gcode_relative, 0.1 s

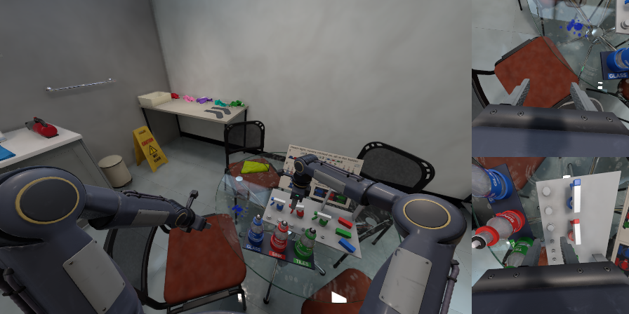R 560 -189 175, 0 0 -100, 95 -32 0, 36. L 431 217 137, 45 -14 -88, -29 -96 0, 76. Base. Camera 60 12 760, 81 11 -57, 13 -99 0

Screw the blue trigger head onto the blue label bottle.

T1 G91 G1 X12.2 Y5.1 Z-7.1
T2 G91 G1 X-1.8 Y-15.9 Z-3.2 A-0.6 B-2.3 C-1.6 S76.0
